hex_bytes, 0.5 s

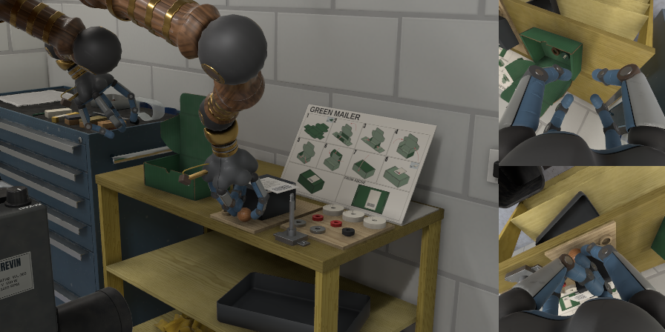R -29 535 1523, 15 93 35, 36 -38 85, 0, tips 0 32 117, 10 0 179, 0 -4 159, -41 0 180. L -378 401 1901, 56 83 2, -81 56 -18, 60, tips 0 40 179, 40 0 179, 0 -40 179, -40 0 178. Base. Camera 573, 0 27 96, 100 0 0

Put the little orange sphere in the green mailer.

8068137C4800800800FFA80080A8198008008007FF7F77F1812800801800800800800800800B13800800800800800800800800800800800800800800800
